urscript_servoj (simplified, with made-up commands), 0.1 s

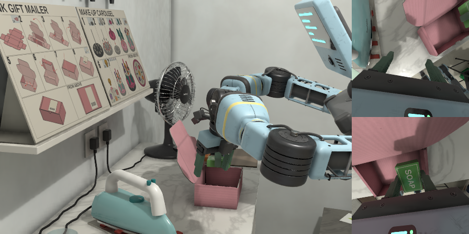R joints 141 27 -105 91 105 -83 61, 556 -124 105, -1 -1 -100, 0 -100 1, 50. L joints 130 41 -82 106 92 -81 21, 548 130 156, 21 -26 -94, -71 -70 3, 85. Torso joints 279. Base. Camera 388 1389 558, 20 -96 -20, -98 -21 1
right: servoj([2.4656, 0.4681, -1.8277, 1.5861, 1.8244, -1.4562, 1.0654])
right: rq_move(140)
left: servoj([2.2747, 0.7118, -1.4244, 1.8510, 1.6071, -1.4217, 0.3648])
left: rq_move(58)
set_torso([0.279])
set_base([0.000, 0.000, 0.0000])

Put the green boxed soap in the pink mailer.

right: servoj([2.4575, 0.4483, -1.8222, 1.5801, 1.8168, -1.4473, 1.0879])
right: rq_move(149)
set_base([0.000, 0.000, -0.0003])
